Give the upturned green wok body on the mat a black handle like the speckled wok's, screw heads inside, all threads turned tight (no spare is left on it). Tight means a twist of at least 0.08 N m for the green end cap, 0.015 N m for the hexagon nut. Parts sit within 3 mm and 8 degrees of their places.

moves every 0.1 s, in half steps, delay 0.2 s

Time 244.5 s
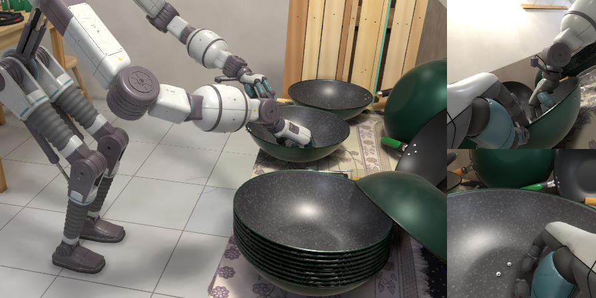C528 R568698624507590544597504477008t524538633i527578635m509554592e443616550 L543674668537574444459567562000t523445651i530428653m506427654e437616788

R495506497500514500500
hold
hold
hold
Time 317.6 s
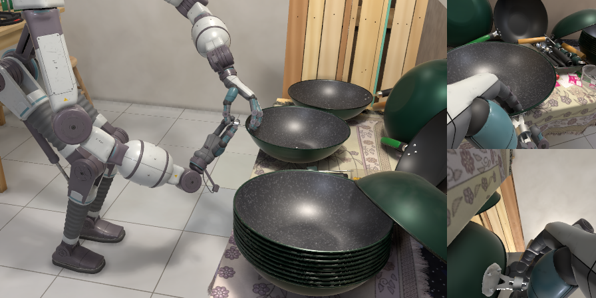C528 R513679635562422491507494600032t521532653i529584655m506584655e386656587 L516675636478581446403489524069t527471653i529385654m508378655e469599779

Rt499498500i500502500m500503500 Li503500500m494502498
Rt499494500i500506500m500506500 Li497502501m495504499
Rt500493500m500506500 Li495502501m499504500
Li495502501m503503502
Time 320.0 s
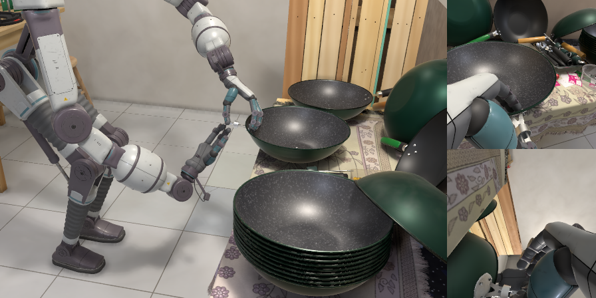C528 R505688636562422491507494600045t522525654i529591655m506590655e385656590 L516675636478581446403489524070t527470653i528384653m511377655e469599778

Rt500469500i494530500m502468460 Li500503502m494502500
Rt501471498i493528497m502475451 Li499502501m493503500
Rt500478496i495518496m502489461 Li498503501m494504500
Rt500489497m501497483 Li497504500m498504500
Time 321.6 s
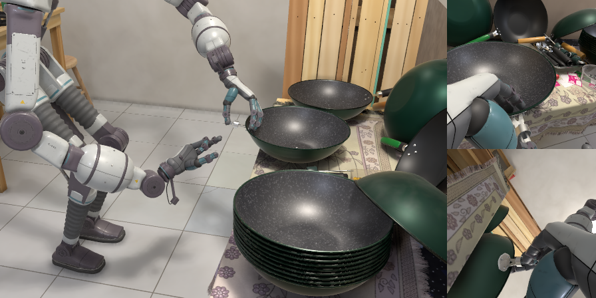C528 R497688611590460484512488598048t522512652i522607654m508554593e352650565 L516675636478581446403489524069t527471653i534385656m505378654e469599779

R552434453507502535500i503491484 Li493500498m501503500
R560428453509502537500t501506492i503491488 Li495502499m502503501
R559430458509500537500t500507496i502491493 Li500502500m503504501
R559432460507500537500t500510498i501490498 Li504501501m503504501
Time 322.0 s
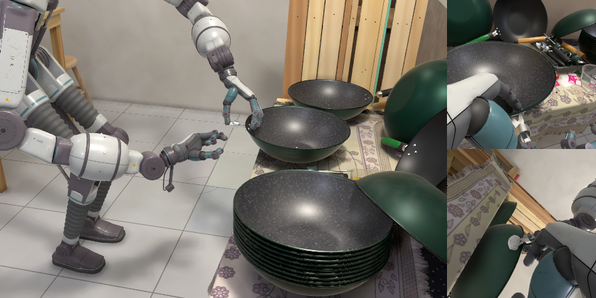C528 R509675599598490481518485597028t524525634i525591636m508554593e350644551 L516675636478581446403489524068t527471653i525385653m506379654e469599778

R557442468507500537500i501490500 Lm502504501
R553458487507500535500i500495500 Li505500501m500503501
R547472503507500535500t501504500i501495500 Li505503502m498503501
R545482513509500537500t500502500i500499499 Li505505502m496502500
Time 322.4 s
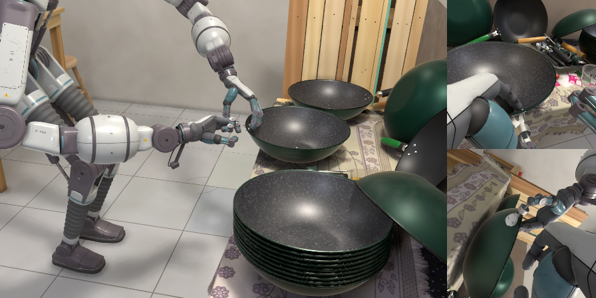C528 R521665594596518481522485596014t524533633i526582635m508554593e360637536 L516675636478581446403489524068t527471653i530385654m508379655e469599779

R544486518509500537500t500500499i501494498m500500498 Li502505502m495502500
R544488518507500537500t500498500i500498500m500500499e579480478 Li499505501m496502499
R545486520507500537500t500501500m500500501e584478483 Li495504500m498501499
R545486522509500537500t500504500m500500501e592474482 Li493503499m502500499
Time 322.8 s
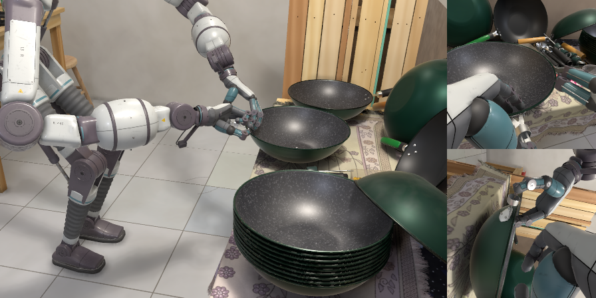C528 R529663597589541482527485595011t524534633i526577634m508554592e375632530 L516675636478581446403490524068t527471653i533386656m503380655e469599779

R546488517507500537500 Li493500498m505499499
R546488517507500537500t500505498i501494498m500500498 Li494499498m508499500
R549486519509502537500t500499500i500499500m500500499 Li498500498m508499500
R549492519509502537500t500499500m500500501 Li503500500m506500501
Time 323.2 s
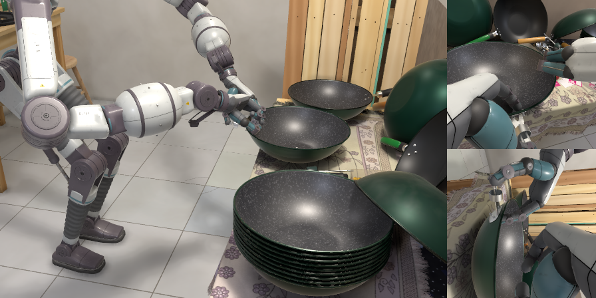C528 R538661602575564484531487594007t524538633i526577635m508554593e395627527 L516675636478581446403489524068t527471653i525385654m507379654e469599779

R547500523509500537500t500500501i500503501m500500501 Li505500501m499501501
R545520532509500537500 Lm496501501
R543538542507500537500i500501500 Li503501501m495501500
R542552549507500537500 Li502503502m494502500
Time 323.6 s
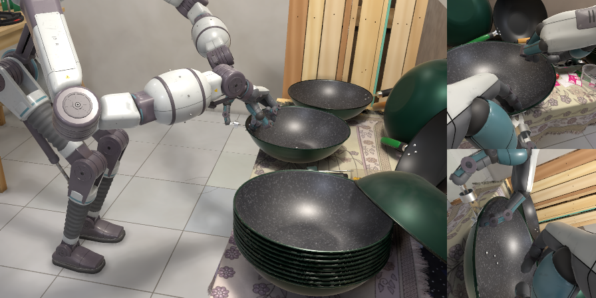C528 R548665608551585490535490593007t524539633i527578635m509554593e415622531 L516675635478581446403489524069t527470653i530384654m508378655e469599778

R541558551507502537500 Li502505502m494503500
R541562553509502535500 Li501505502m494504500
R543562553509502535500 Li499506501m498504500
R543562551507500535500 Li497505500m502502500
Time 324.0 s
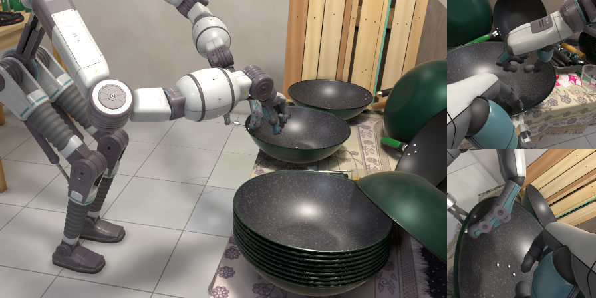C528 R556678620526596496538494592007t524539633i526578635m509554593e433621545 L516675636478581446403489524068t527471653i532385656m501380654e469599779

R540558545507500533500 Li496501499m507501500
R527550531505502527500 Li496498498m507500500
R513538516504502520500 Li497496498m508498500
R507528507 Li500497498m506498500
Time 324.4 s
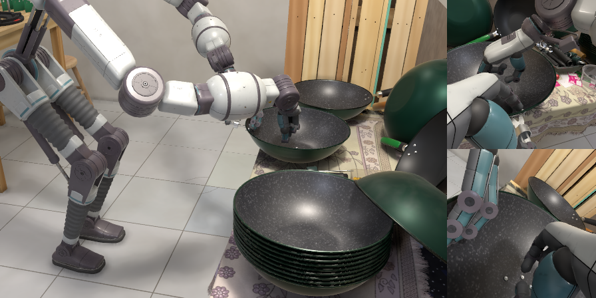C528 R562689628504600501539498592007t524539633i526578635m509554593e450618564 L516675636478581446403489524068t527471653i528385655m507380654e469599779

R505524507 Li502500500m503498501
R505520505 Li503502501m497500501
R505516507 Lm495501500
R503512504 Li501503501
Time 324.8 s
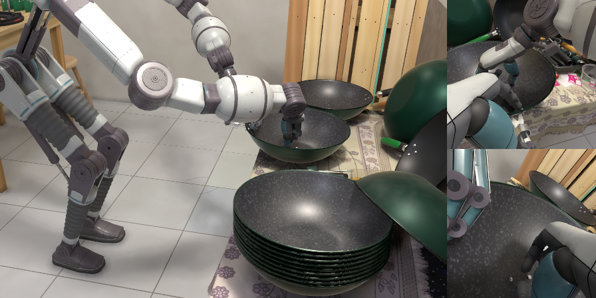C528 R563695630501600502539498592007t524539633i526578635m509554593e453618570 L516675635478581446403489524070t527470653i529383654m510377655e469599778

R502506502 Li501504501m496503499
Li501505501m495504499
R500502500 Li500506501m496505499
Li500506501m498504500
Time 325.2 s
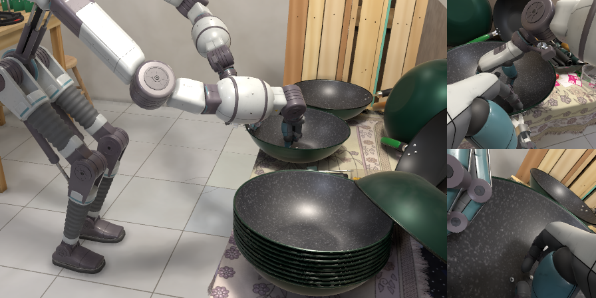C528 R564696631501600502539498592007t524539633i526578635m509554593e453618571 L516675636478581446403489524068t527471653i530385655m505379654e469599778

Li499506501m501502501
R498500500 Li499505501m505500502
R492504502 Li498504500m507499502
R488510500 Lm508497502
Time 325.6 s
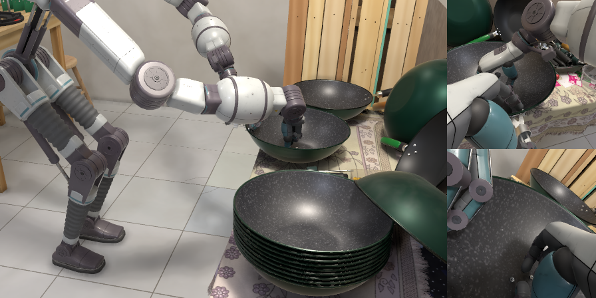C528 R563696631501600502539498592007t524539633i526578635m509554593e453618571 L516675636478581446403489524068t527471653i530386655m505380655e469599779

R486512501 Li499503499m506497501
R486508503 Li500502499m502498500
Li501502499m496500498
R498502500 Li502503500m495502498
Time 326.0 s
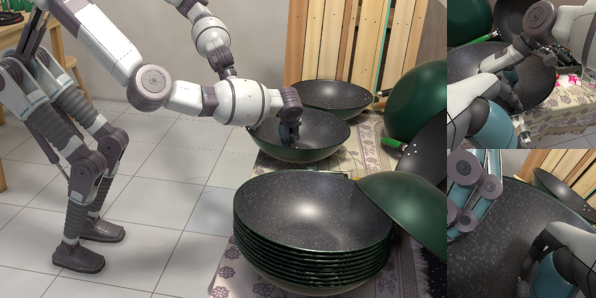C528 R560698631501600501540498592007t524539633i526578635m509554593e450620570 L516675635478581446403489524069t527471653i529385654m512377656e469599778

Li502503501m495502499
Li501505502m497502500
Li500507502m496502500
Li499507502m497503500
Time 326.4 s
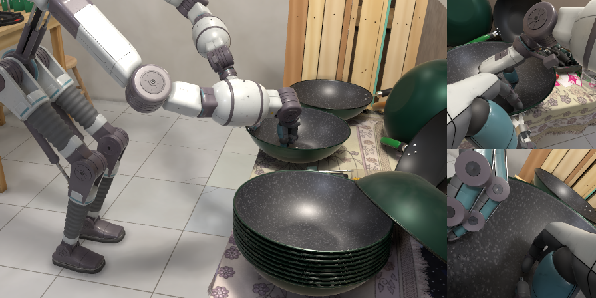C528 R560698631501600501539498592007t524539633i526578635m509554593e450620570 L516675636478581446403489524068t527471653i531386655m506378654e469599779

R500502500 Li498506502m498503501
Li498504501m501502501
R500504500 Li498504500m503501501
Li499500499m505500500
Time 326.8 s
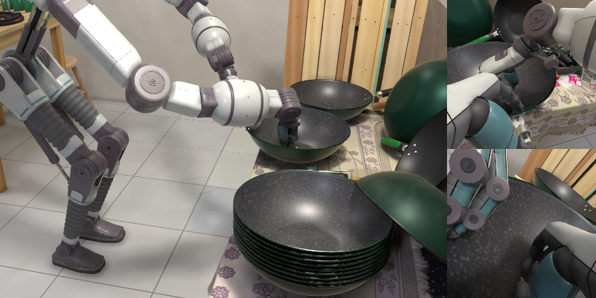C528 R560699631501600502539498592007t524539633i526578635m509554593e450620570 L516674636478581446403490524067t527471653i529386656m503380655e469599779

Li499496498m506499500
R500502500 Li501495497m506499499
R500504500 Li502496498m502499499
Li502500499m498500499
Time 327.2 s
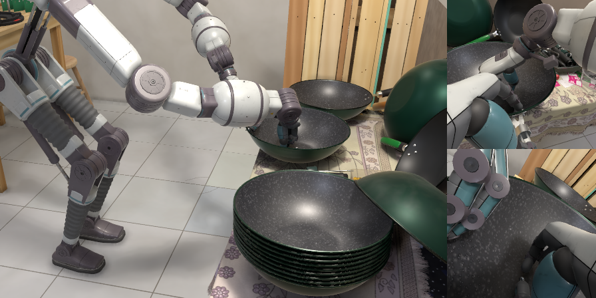C528 R560699631501600502539498592007t524539633i527578635m509554593e450620570 L516675636478581446403489524069t527470653i529383654m510378655e469599779

R500500500 L500500500i501503501m492501499
Ri499501501 Li500504502m492502500
Lm493504501
Li499503501m496504502
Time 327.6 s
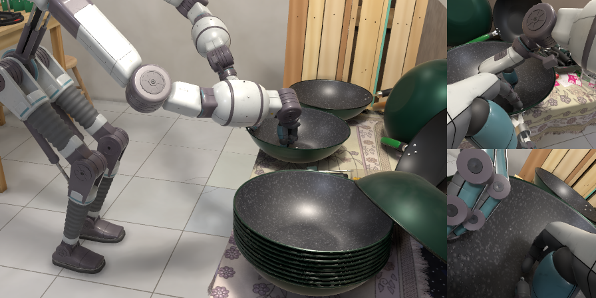C528 R560699631501600502539498592007t524539633i526578635m509554593e450620570 L516675636478581446403489524069t527470653i530384654m504378653e469599779

Li499504501m500504502
Li498505501m505503502
Ri500500501 Li498505501m507502501
Rt500503500i500496500 Li499505501m507501500
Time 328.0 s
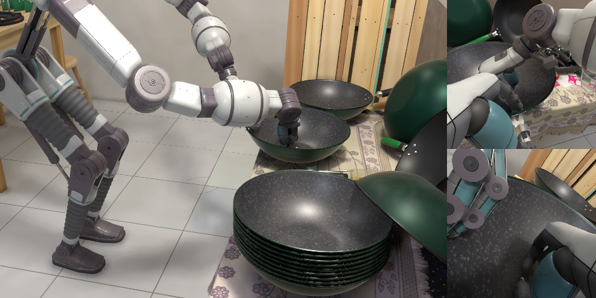C528 R560699631501600502539498592007t524539633i526578635m509554593e450620570 L516675636478581446403490524067t527470653i530385655m502380655e469599779

R500502500504500499500t500505500i501495500 Lm507501498
Ri501495500 Li501504500m506501497
R500502498t500503500i501495500 Li502502499m502500497
Rt500503500i500495500 Li503500499m496498498
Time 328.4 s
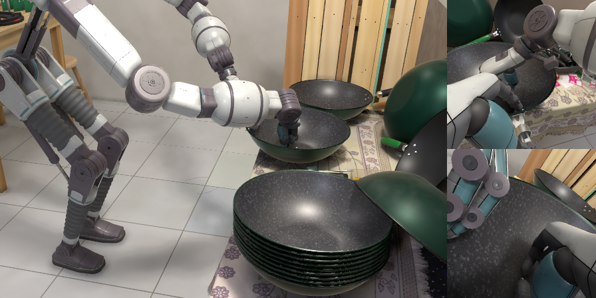C528 R560699631501600503539496592000t524543633i527573635m509554593e450621570 L516675636478581446403490523067t527471653i529386655m512380653e469599779

Ri500495500 Li503500499m494499501
R500502500t500503500i500495500
Rt500504500 Li500502500m498500502
R500500500t500501499i500499499 Li498503501m498501502
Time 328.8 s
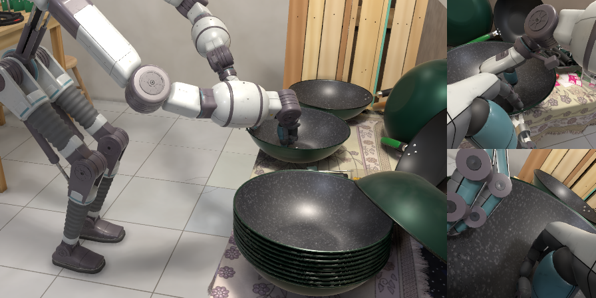C528 R560699631501600503539496592000t524545633i527568635m509554593e450621570 L516675636478581446403489524068t527470653i532384654m506378653e469599779

R500498500t500503498i500498498m500500497 Li495506502m498502503
R500494500i501497498m500499496 Li494507502m498503503
R500490500t501504498i501496498 Li495507502m500504502
R500490500t500503499i500497499m500500496 Lm502504499
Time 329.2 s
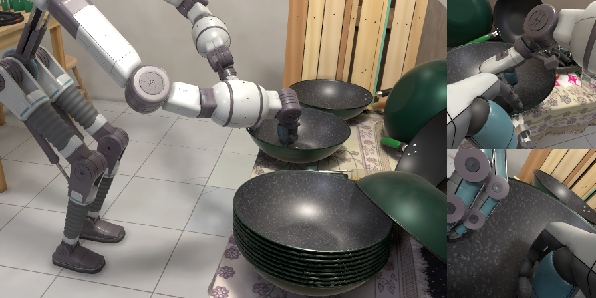C528 R560698631501600503540496592000t524546633i527568635m509554590e450621570 L516674636478581446403490524068t527470653i528386655m504378656e469599779

Rt500502499i500498499m500500496 Li502504500m503502498
Li506500499m504498497
Rm500501498 Li508495498m503497497
Li508495498m501498497
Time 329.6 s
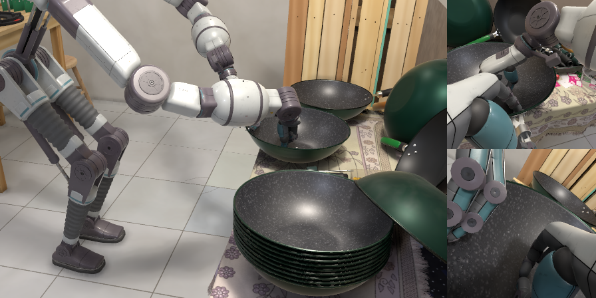C528 R560697631501600503539497592000t524546633i527568635m509554586e450620569 L516675636478581446403490523068t527471653i528386655m507379655e469599779

R497490496500500498500 Li506497498m499500499
R489456488495496493500 Li501501500m498501501
R477428476489492486500 Li496503501m498502502
R466420464482490479500 Li495503501m498502502
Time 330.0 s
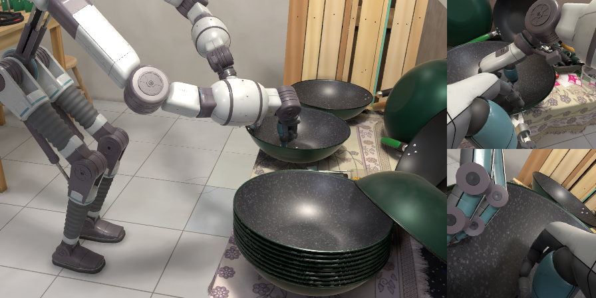C528 R559693630504600501538497592000t524546633i527568635m509555585e448620566 L516675636477581446404489524070t527470653i536382653m507377653e469599779

R459428457479488476500t501503499i501497499 Li496502501m497503503
R458430455479486476500m500500499 Li496503501m497504503
R458432453479486476500t501504498i501496498m500500498 Li496504502m498505503
R458430453477486476500m500500497 Li496505502m500506501
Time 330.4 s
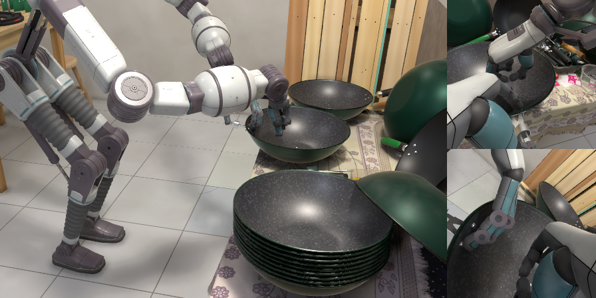C528 R551674620524596486529506595000t524546633i528568636m509555584e438619548 L516674636478581446403489524068t527470653i529385654m504378656e469599779

R456436456477486476500m500500497 Li498505501m502506498
R456450462477486476500m500501497 Li501504500m504501498
R453472471477486476500m500501497 Li504500499m505498497
R451492479476486474500 Li506497499m504497497
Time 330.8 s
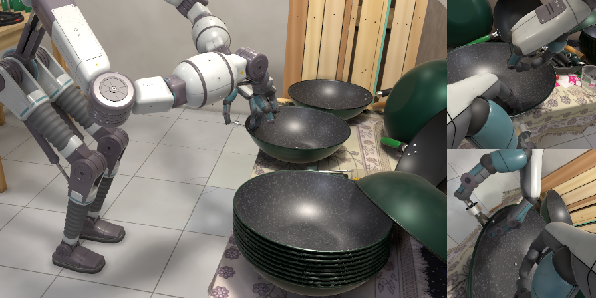C528 R543662611542587475523517596000t525546633i528568636m509555581e429615533 L516674636478581446403490524067t527471653i527386655m506380655e469599779

R448506486476486474500 Li507497498
R447512488478486474500 Lm499499499
R449512488478486474500 Li501502499m497501501
R447514488476488474500t500503499i500497499m500500502e445504472 Li497502501m497501502
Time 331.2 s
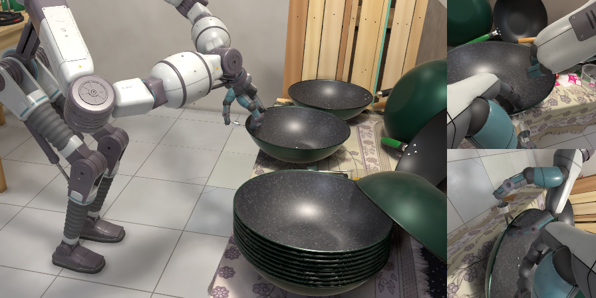C528 R533661607561572466517529594000t525546633i528568636m509556579e417615525 L516675636478581446403489524069t527470653i535383653m509378652e469599779

R449512490476488474500e444504476 Li495502501
R449512488476486474500t500502499i500498499m500499504 Li495502502m498502503
R448514486476486474500 Li494504501m497503503
R449518488476486474500m500499503 Li495505502m497504503
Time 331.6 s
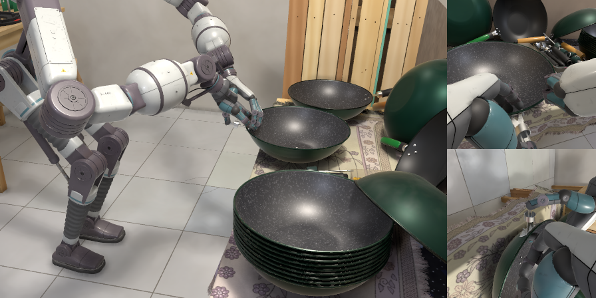C528 R521663604578549462515544588000t524546634i527568636m509555582e404616520 L516675636478581446403489524069t527470653i530384655m506378655e469599779

R456520495476486474500 Li496506501m499505501
R469532506478488474500 Li500506501m501506499
R481546518478488474500 Li504503500m503502498
R489556527476486472500 Li507499499m504500497
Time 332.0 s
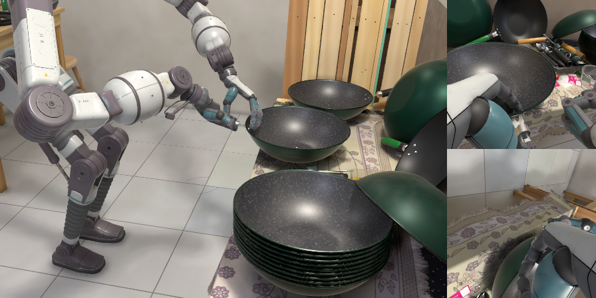C528 R514666603588529463516554582000t524546634i527568636m509554584e391620519 L516674636478581446403490524067t527471653i526386655m504379656e469599779

R494560532476486472500t501503498i501497498 Li508495498m504499497
R497562535476486474500t501504498m500500499 Li508495498m503499498
R499558535476486474500i501496498m500501498 Li504498498m500499499
R501548535478486472500m500501497e473542550 Li497502500m497500501
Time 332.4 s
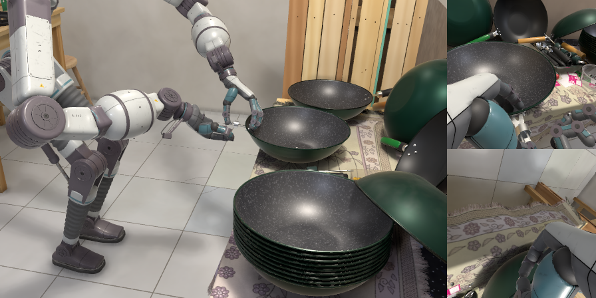C528 R513678610595505470520565574000t525546633i528568636m509554584e383630528 L516675636478581446403489524069t527470653i535382654m509378653e469599779

R501534536478486474500m500501497e479538547 Li494503501m494502503
R502520538476486474500m500500497e484534544 Li495503502m493506504
R504512538476486474500e488528541 Li497502501m494507504
R507508537478486474500e494524540 Li497503501m498508503
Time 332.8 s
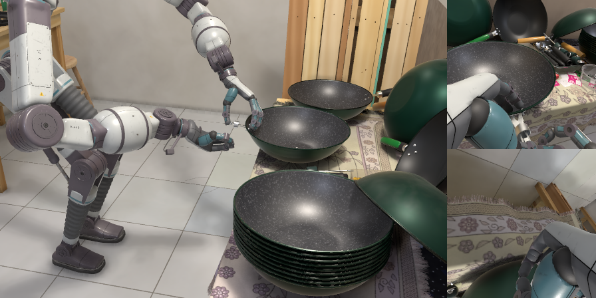C528 R513684619596479483527573563000t525546633i528567636m509555580e379638538 L516675636478581446403489524068t527470653i531384654m502379655e469599779

R509506535478488474500e503520534 Li497504501m503507501
R514502528479488478500e513514522 Lm508504498
R516496521484490483500i500497498e519506513 Li500503500m508498497
R515494513492494489500t500503499m500500501e516502509 Li502503500m508495496
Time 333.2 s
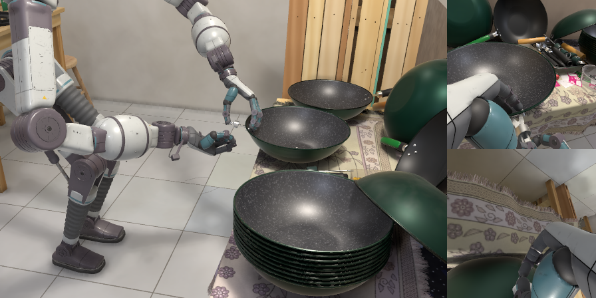C528 R515684626592462495535576555000t525546633i528567636m509555579e379643545 L516675636478581446403490524067t527471653i528386655m503381656e469599779

R510496508t500502499i500498499m500500503 Li504502499m506495496
Rm500500504 Li505502499m501497498
R502500502m500500504 Lm496501501
Li502502500m495503502
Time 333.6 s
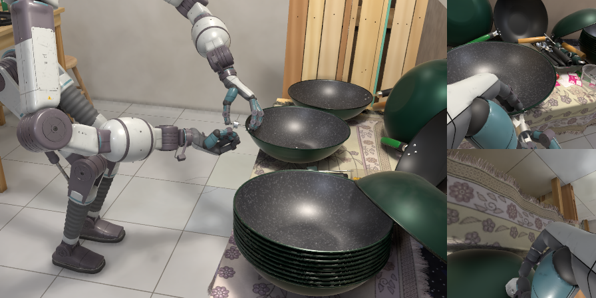C528 R517683628590457499537576553000t524545633i527567636m509555582e381643547 L516675636478581446403489523070t527470653i531385654m512376652e469599779

Li498502501m496503502
Li495505502
R504496499 Li493507502m499501501
R510492498 Li493507502m499502501
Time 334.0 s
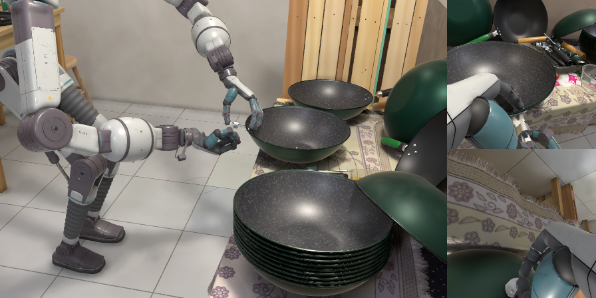C528 R517683629590457498537576553000t524545633i527568636m509555584e381643547 L516675636478581446403489524068t527470653i531385654m506378654e469599779

R512490498 Li495506501m499501500
R512490498 Li499503500
R512490498 Li505500499
R512490498 Li507495498m501500500
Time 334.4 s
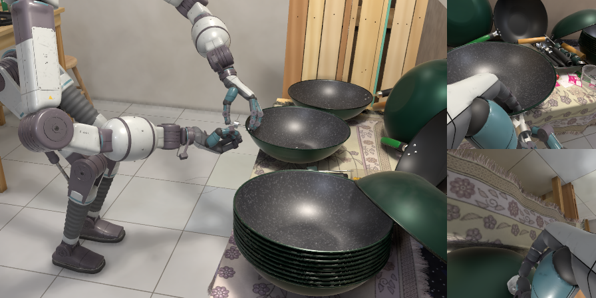C528 R520681628590457498537576553000t524545633i527568636m509555584e382643547 L516674636478581446403490524067t527470653i525387655m505379654e469599779

R510490498 Li508494498
R510492498 Li508495498m502500501
R506496499 Li505499500
Li499502501
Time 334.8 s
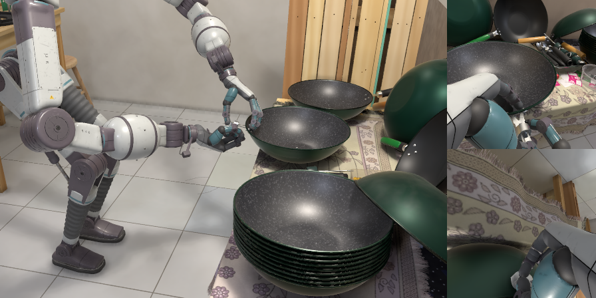C528 R522679628590457498537576553000t524545633i527568636m509555584e384642546 L516675636478581446403489524069t527470653i533382653m506379654e469599779

Li495503501
Li495503501m499502500
Lm498503500
L502502498500504500500i497503501m497504499
